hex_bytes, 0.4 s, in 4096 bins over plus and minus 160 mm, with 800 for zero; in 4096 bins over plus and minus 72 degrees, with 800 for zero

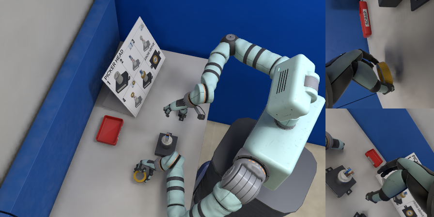R 89 1166 621, 0 100 1, -100 0 9, 54, tips 12 6 105, 18 73 106, 4 73 105. L -63 1368 415, -47 71 -52, 74 0 -67, 36, tips 14 -6 105, 13 -71 105, 5 -37 53. Base. Camera 1397, 2 87 49, 100 -3 0

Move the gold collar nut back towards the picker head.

80080080080080080054880080080080080080080080080082C80282B8017FA802BEF800800800800800800800800800800800800
